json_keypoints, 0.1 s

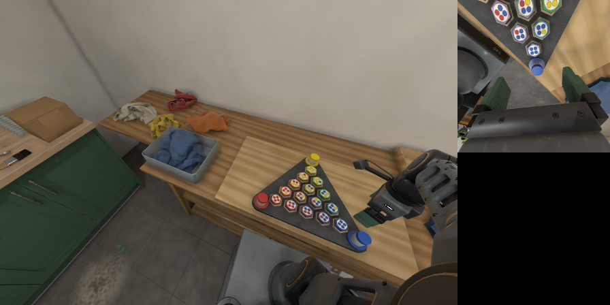R 310 -132 196, -1 0 -100, 84 -54 0, 94. Base. Camera 12 194 635, 60 23 -76, 36 -93 0
{"arm": {"points": [311.0, -132.1, 315.9, 262.4, -101.3, 196.2, 358.2, -163.2, 195.6]}, "base": [0.0, 0.0, 0.000]}

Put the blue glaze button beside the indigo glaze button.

{"done": true}
